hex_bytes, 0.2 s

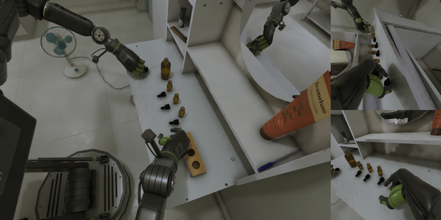R 30 540 226, -31 74 59, 89 0 46, 17, tips 15 24 124, 15 69 125, 6 43 74, -10 40 66, -22 39 60. L -90 577 566, 59 74 32, -48 1 87, 14, tips 15 -26 124, 15 -67 125, 6 -44 74, -10 -40 66, -22 -39 60. Base. Camera 594, 4 86 51, 100 -4 0

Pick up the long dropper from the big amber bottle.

800800800800800800D1E800800800800800800800800800800800800800800800800800800800800800ECC7FF7E180080281C800800800800800800800800800800800800800
